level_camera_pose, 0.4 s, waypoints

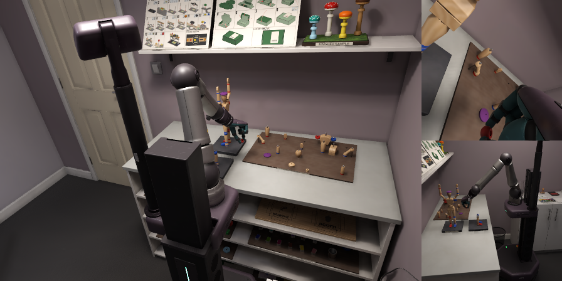R 87 721 1237, 24 95 -18, 71 -5 70, 5, tips 15 32 124, 16 60 126, 7 45 64, -10 43 57, -22 41 52. Base. Camera 859, -5 50 87, 99 10 0
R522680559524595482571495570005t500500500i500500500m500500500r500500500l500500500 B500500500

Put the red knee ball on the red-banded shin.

R493676555530590468576498565000t501511497i502488496m500500499l500501499
